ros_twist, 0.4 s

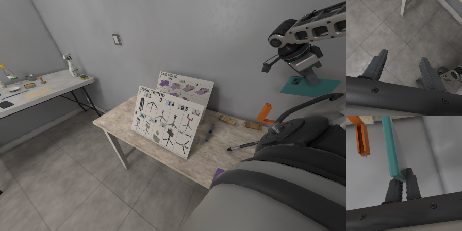R 89 -705 1167, -64 -43 -64, 53 -84 3, 9. L 433 305 1012, 40 -32 -86, -62 -78 0, 60. Base. Head -40 40. Camera 105 -55 1341, 59 -49 -64, -64 -77 0

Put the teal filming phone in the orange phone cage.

right_twist: {linear: {x: -0.001, y: 0.198, z: 0.032}, angular: {x: 0.03, y: 0.03, z: 0.02}}
right_gripper: {position: 0.006}
left_twist: {linear: {x: 0.000, y: 0.000, z: 0.000}, angular: {x: 0.00, y: 0.00, z: 0.00}}
left_gripper: {position: 0.060}
cmd_vel: {linear: {x: 0.000, y: 0.000}, angular: {z: 0.000}}
head: {pan: 0.00, tilt: 0.00}
